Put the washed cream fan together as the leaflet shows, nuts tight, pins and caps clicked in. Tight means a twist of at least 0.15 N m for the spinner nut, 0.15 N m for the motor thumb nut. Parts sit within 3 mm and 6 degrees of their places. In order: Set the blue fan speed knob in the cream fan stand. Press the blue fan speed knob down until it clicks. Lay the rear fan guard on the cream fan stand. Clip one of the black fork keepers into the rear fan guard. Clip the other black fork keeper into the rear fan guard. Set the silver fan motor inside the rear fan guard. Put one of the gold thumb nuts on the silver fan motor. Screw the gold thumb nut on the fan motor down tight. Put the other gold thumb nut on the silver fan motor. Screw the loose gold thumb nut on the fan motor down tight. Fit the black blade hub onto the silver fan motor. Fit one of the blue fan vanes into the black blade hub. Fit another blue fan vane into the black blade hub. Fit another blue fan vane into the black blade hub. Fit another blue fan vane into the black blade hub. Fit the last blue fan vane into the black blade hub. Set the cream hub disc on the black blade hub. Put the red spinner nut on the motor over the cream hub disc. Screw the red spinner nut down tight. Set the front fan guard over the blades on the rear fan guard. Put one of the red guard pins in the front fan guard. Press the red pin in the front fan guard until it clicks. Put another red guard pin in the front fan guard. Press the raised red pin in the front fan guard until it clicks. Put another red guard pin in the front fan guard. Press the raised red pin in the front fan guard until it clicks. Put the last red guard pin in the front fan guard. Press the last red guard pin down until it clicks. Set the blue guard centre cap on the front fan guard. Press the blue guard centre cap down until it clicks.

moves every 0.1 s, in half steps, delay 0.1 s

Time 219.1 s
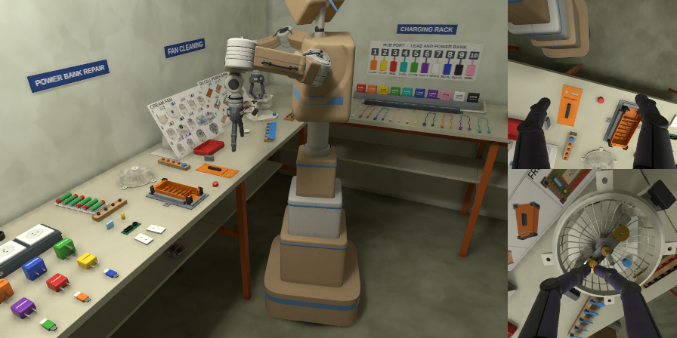C527 R497652790500600500592500540003t500490646i500509647e542560766 L477636577500600500481500402126t500575646i500426647e487545529

R504510498500482500500
R502506497500542500500
R502506497500592500500
R502506497500616500500t500499501
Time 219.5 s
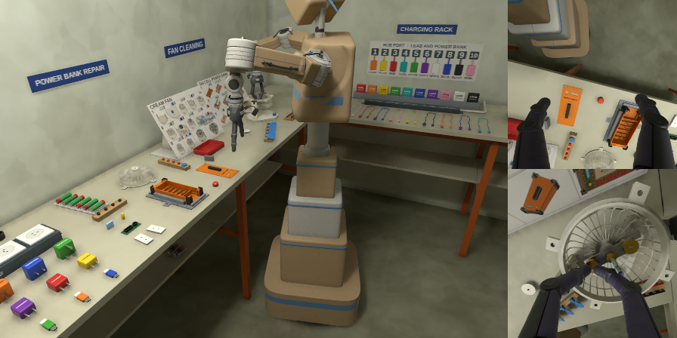C527 R497653790500600500578500562003t500490646i500510646e542562766 L477636577500600500481500402126t500575646i500426647e487545529

R501506498500624500500
R503504499498626499500t500498501i500500501
R504506498498624499500
R504506498500624500500e496508500
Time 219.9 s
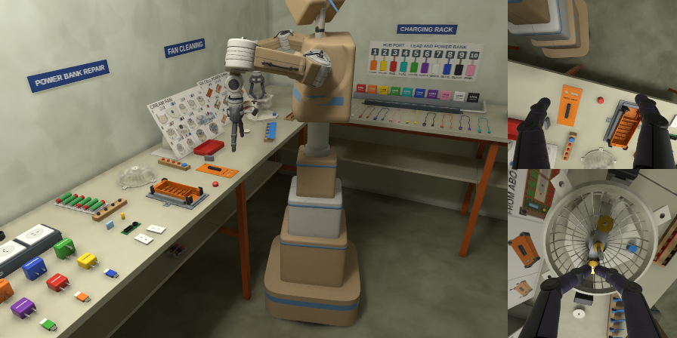C527 R497653790500600500599500488003t500491646i500510646e542565766 L477636577500600500481500402126t500575646i500426647e487545529

R504506498500624500500
R501506498500624500500t500497501e494504499
R501504498500616500500i500501501e493498496
R503498499500574500500
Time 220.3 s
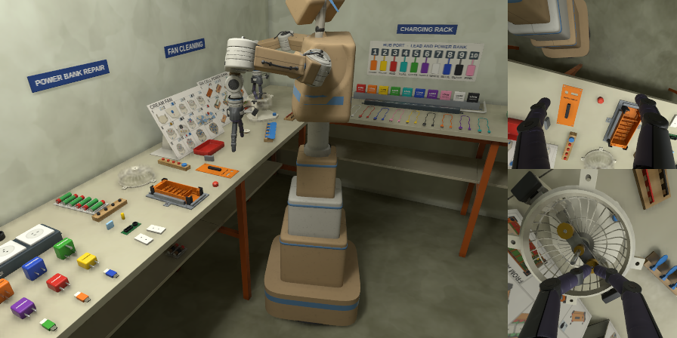C527 R497653790500600500545500411003t500490645i500510646e542566767 L477636577500600500481500402126t500575646i500426647e487546529

R503492499500524500500
R505490499500460500500t500501500
R504492498500410500500
R504494498500386500500
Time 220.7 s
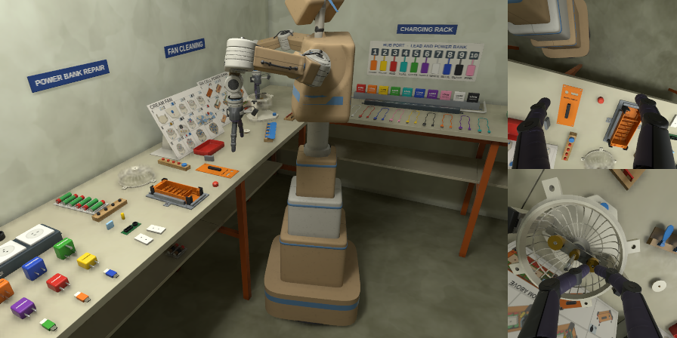C527 R497652790500600500519500402006t500488646i500510647e543564767 L477636578500600500481500402126t500575646i500426647e487545529

R502494497500382500500
R502496497501380503500
R502496497501376503500
R504496498502378501500
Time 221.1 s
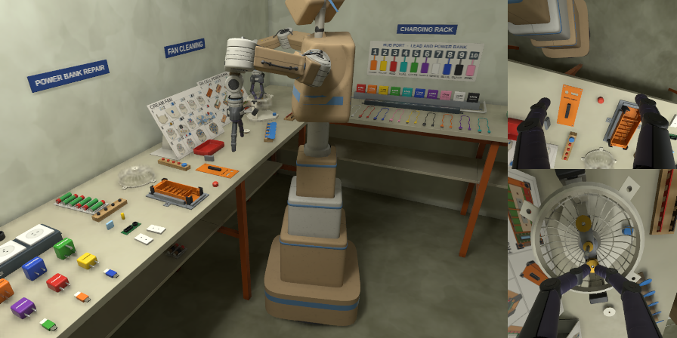C527 R497652790500600500589500454005t500489646i500510647e543562767 L477636577500600500481500402126t500575646i500426647e487545529

R502496497500380500500
R502496497500380500500e490502494
R502498497502388501500
R504504498502426501500
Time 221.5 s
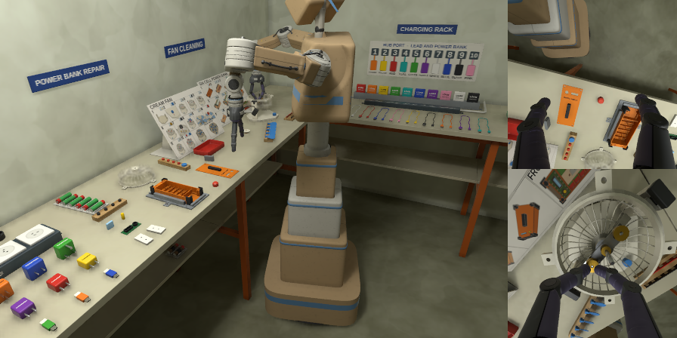C527 R497652790500600500592501539005t500489646i500511647e542561766 L477636577500600500481500402126t500575646i500426647e487545529

R502508497500480500500
R502506497500544500500
R502506497500592500500
R502506497500618500500i500499500
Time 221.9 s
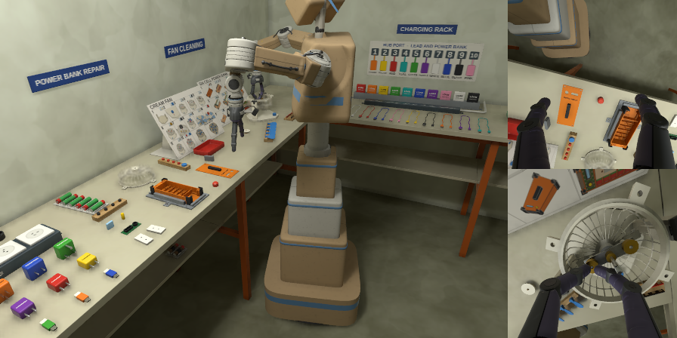C527 R497652790500600500578500563004t500489646i500510647e542561766 L477636577500600500481500402126t500575646i500426647e487545529

R502506497498622499500
R501506498497624501500
R501506498500614500500
R502506497500578500500
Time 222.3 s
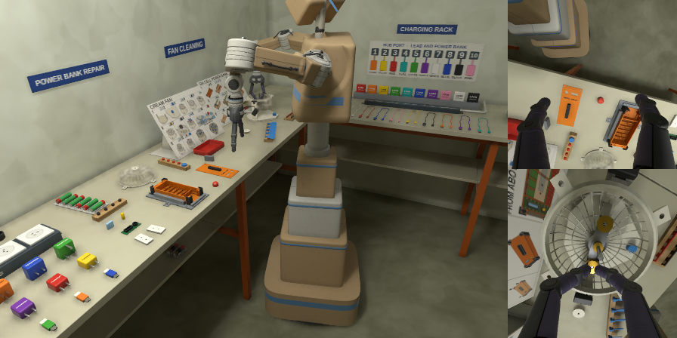C527 R497653790500600500597500477004t500490646i500511646e542564766 L477636577500600500481500402126t500575646i500426647e487545529

hold
hold
hold
R501506498500550500500
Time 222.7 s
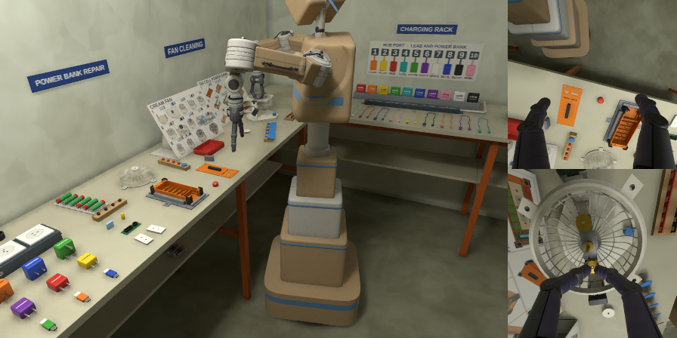C527 R497653790500600500584500447003t500490646i500510646e542565767 L477636577500600500481500402126t500575646i500426647e487545529

R501506498500600500500t500498501e492506498
R501506498500624500500i500499501
R503504499500616500500e492502498
R503498499500574500500
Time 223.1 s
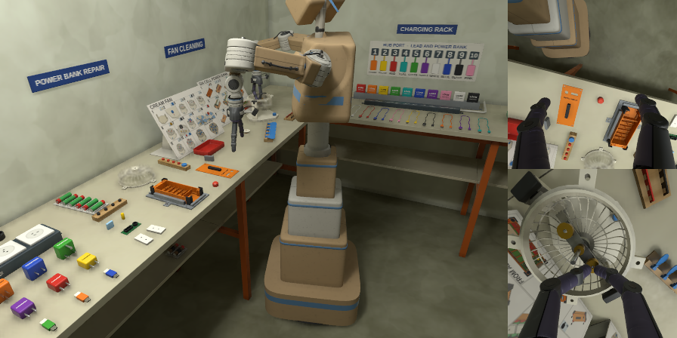C527 R497653789500600500544500410003t500490646i500510646e542566766 L477636577500600500481500402126t500575646i500426647e487545529

R503492499500524500500
R503492499500460500500e496486500
R504492498500410500500t500501500e495482497
R505494496500386500500i500501500
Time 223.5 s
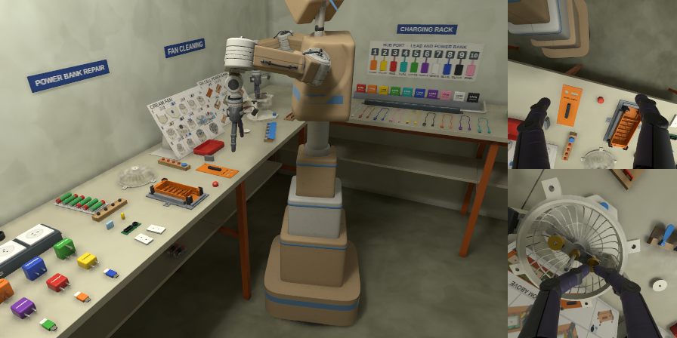C527 R497652790500600500526500403004t500488647i500509647e542564766 L477636578500600500481500402126t500575646i500426647e487545529

R503494495500380500500
R502496497500380500500i500501499
R501496498500380500500
R502498497500378500500
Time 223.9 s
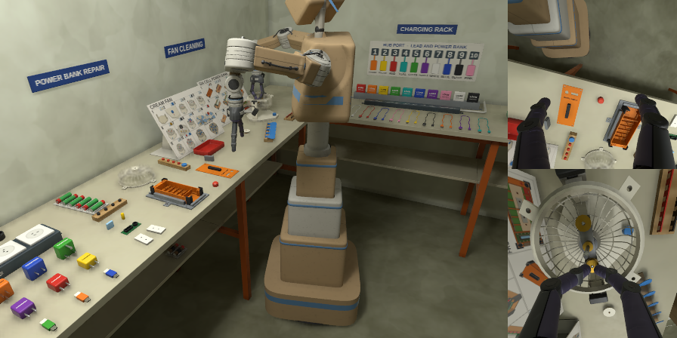C527 R497652790500600500584500445004t500489647i500510647e542562766 L477636577500600500481500402126t500575646i500426647e487545529

R502496497500378500500e494502499
R504496498500380500500
R504498498500390500500e494506499
R502504497499426502500
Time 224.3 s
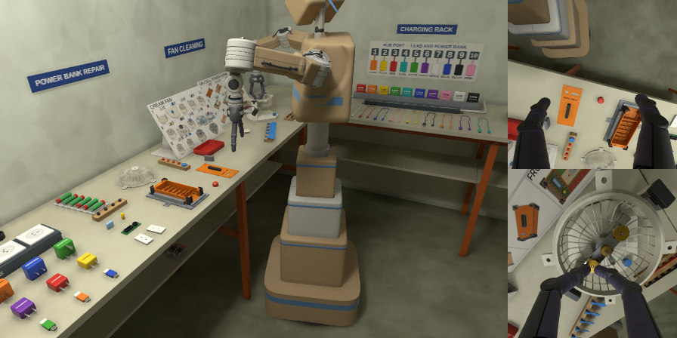C527 R497652790500600500596500528004t500489647i500510646e542561766 L477636577500600500481500402126t500575646i500426647e487545529

R504510498500478500500
R502508497500542500500
R502504497500592500500i500500501
R502504497500618500500
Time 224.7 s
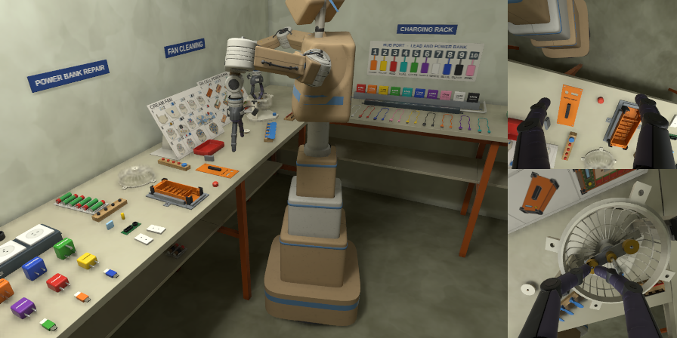C527 R497653790500600500578500562004t500490646i500510646e541562766 L477636577500600500481500402126t500575646i500426647e487545529

R504504498500624500500
R502504497500626500500t500500499i500500502
R501504498500624500500i500500502
R501504498500624500500t500500499
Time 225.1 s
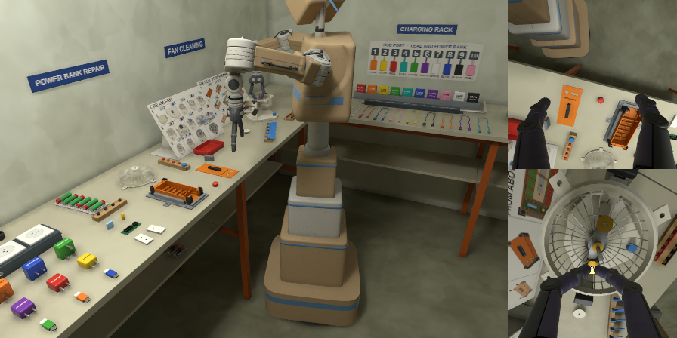C527 R497653790500600500597500476004t500489646i500510646e542565766 L477636577500600500481500402126t500575646i500426647e487545529

R501506498500624500500e496504495
R501506498500624500500
R501504498502616501500e497500501
R500498500502574501500t500501500
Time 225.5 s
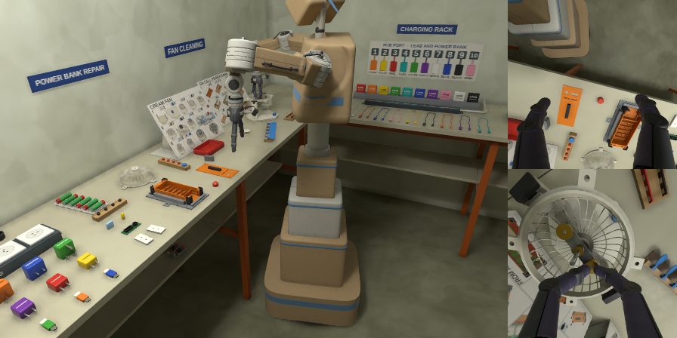C527 R497653790500600500553500416004t500489646i500509646e542566766 L477636577500600500481500402126t500575646i500426647e487546529

R501492498500522500500
R501492498500460500500
R502492497500410500500
R502494497499386502500i500500499
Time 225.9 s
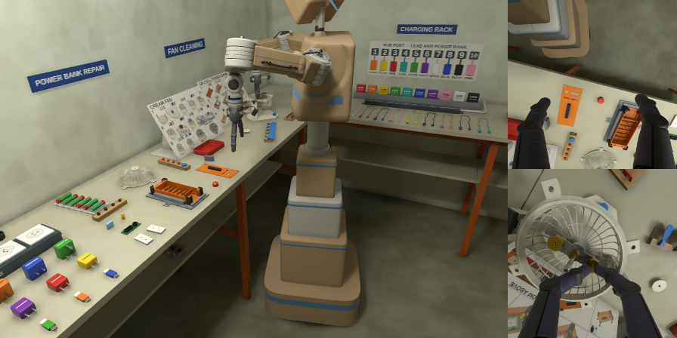C527 R497652790500600500526500403004t500489646i500510648e542565766 L477636578500600500481500402126t500575646i500426647e487545529

R502494497501380503500
R504496498502380501500
R504496498502380501500
R502496497500378500500
